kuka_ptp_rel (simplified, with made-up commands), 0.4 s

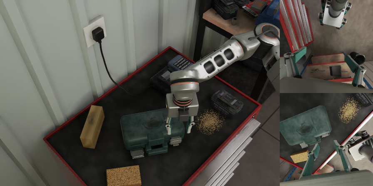R joints 33 103 -29 110 -114 111 89, 371 -599 158, 0 0 -100, -93 36 0, 58. L joints 119 4 -85 87 -102 120 -135, 417 -44 318, 0 0 -100, 0 100 0, 144. Torso joints 328. Camera 717 -122 1109, -24 -57 -78, -91 42 -3

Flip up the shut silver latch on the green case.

R: PTP_REL {A1 -0.22, A2 0.13, A3 -1.48, A4 0.07, A5 0.68, A6 -2.06, A7 -2.80}
